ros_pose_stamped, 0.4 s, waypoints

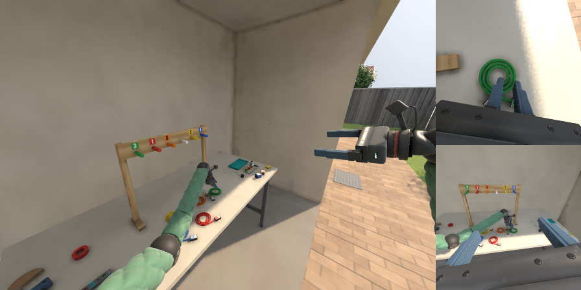R 605 -273 1396, 68 70 -22, 73 -63 27, 110. L 1081 129 881, 34 -33 -88, -81 -58 -10, 19. Camera 157 6 1535, 94 10 -33, 11 -99 0
right_pose: {position: {x: 0.6054, y: -0.2731, z: 1.3959}, orientation: {x: -0.669, y: -0.400, z: -0.605, w: 0.163}}
right_gripper: {position: 0.1100}
left_pose: {position: {x: 1.0805, y: 0.1292, z: 0.8813}, orientation: {x: 0.857, y: -0.454, z: 0.235, w: 0.068}}
left_gripper: {position: 0.0190}

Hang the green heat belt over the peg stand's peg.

right_pose: {position: {x: 0.6056, y: -0.2727, z: 1.3959}, orientation: {x: -0.669, y: -0.400, z: -0.605, w: 0.162}}
left_pose: {position: {x: 1.0884, y: 0.1138, z: 0.8383}, orientation: {x: 0.869, y: -0.430, z: 0.236, w: 0.065}}
